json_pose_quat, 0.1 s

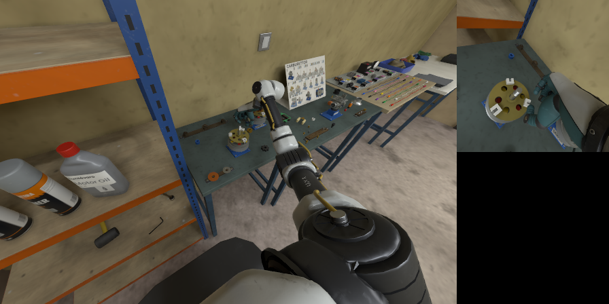R 567 -443 135, -6 7 -100, 91 42 -2, 15, tips 18 26 107, 17 68 108, 6 43 74, -10 40 66, -21 39 59. Base. Head -31 46. Camera 75 -48 611, 57 -36 -73, -52 -85 1
{"arm": {"position": [0.567, -0.443, 0.135], "rotation": [0.043, -0.539, -0.841, -0.016], "gripper": 0.015, "thumb": [0.018, 0.026, 0.107], "index": [0.017, 0.068, 0.108], "middle": [0.006, 0.043, 0.074], "ring": [-0.010, 0.040, 0.066], "little": [-0.021, 0.039, 0.059]}, "base": [0.000, 0.000, 0.000], "head": [-0.549, 0.798]}

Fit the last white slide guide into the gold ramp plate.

{"arm": {"position": [0.569, -0.442, 0.121], "rotation": [0.041, -0.486, -0.873, -0.024], "thumb": [0.017, 0.025, 0.106], "middle": [0.006, 0.044, 0.074], "little": [-0.021, 0.039, 0.058]}}
